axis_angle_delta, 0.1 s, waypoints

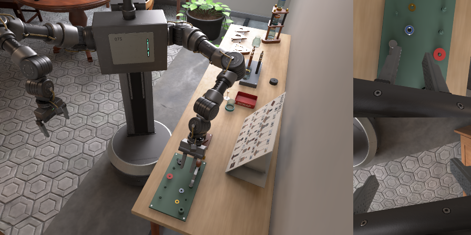R 458 -358 961, 0 0 -100, 83 -56 0, 110. L 673 187 829, 40 -29 -87, -58 -81 0, 34. Base. Camera 1275 6 1764, -70 14 -70, 17 98 3

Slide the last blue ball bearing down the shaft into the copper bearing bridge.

right position: 0.0 0.0 0.0; rotation: 0.11 -0.03 -0.99 0.8
left position: 4.1 -2.3 -2.9; rotation: 0.15 -0.13 0.98 1.8
base: 0.0 0.0 0.0
